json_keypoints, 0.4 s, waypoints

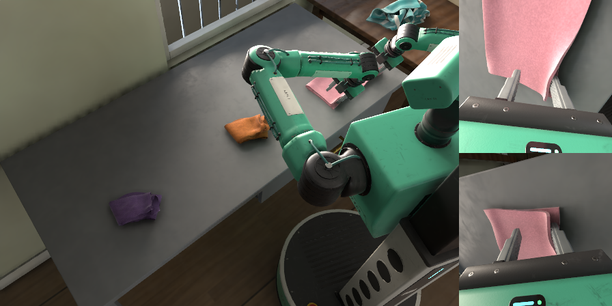R 602 -287 789, 36 13 -92, -86 -35 -38, 50. L 515 -73 790, 35 14 -93, -86 -36 -38, 50. Base. Camera -300 597 1842, 54 -16 -83, -31 -95 -2
{"right": {"points": [559.1, -302.7, 900.1, 631.9, -274.5, 802.4, 571.9, -298.9, 775.8]}, "left": {"points": [473.5, -90.4, 901.2, 485.0, -85.7, 776.8, 545.3, -60.7, 803.2]}, "base": [0.0, 0.0, 0.000]}

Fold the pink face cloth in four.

{"right": {"points": [557.9, -305.6, 940.3, 619.8, -273.9, 835.5, 558.8, -312.2, 814.7]}, "left": {"points": [473.3, -83.5, 944.7, 474.6, -82.9, 819.7, 536.7, -57.1, 840.3]}, "base": [0.0, -0.5, 0.000]}
